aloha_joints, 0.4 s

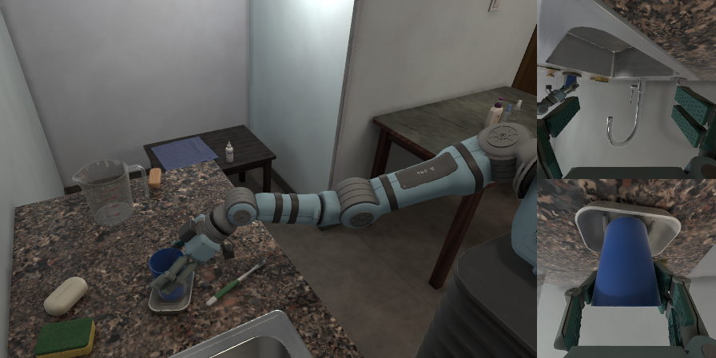R joints 57 22 40 13 -52 -2, 675 -439 80, 71 -19 -68, 26 97 -1, 69. L joints 19 34 89 84 -62 -45, 527 240 98, 63 -67 -38, 69 72 -12, 120. Torso joints 394. Camera 719 149 700, -36 -74 -56, -90 43 2
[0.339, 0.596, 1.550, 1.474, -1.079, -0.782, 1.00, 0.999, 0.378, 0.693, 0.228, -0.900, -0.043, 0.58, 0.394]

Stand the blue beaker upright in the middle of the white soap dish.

[0.339, 0.596, 1.550, 1.475, -1.078, -0.782, 1.00, 0.994, 0.378, 0.699, 0.227, -0.901, -0.040, 0.86, 0.394]
